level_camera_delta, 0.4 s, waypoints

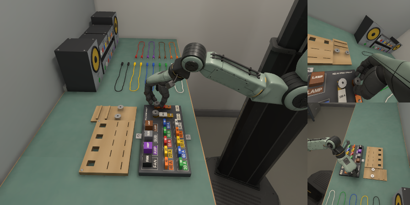R 21 471 577, 0 100 -1, -75 0 66, 24, tips 15 34 148, 31 79 151, 8 76 148, -13 51 69. Base. Camera 525, 1 63 77, 100 -2 0

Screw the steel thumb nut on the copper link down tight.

R500494500500481500503t504499500i500500499m500504501r500499509 B500500500
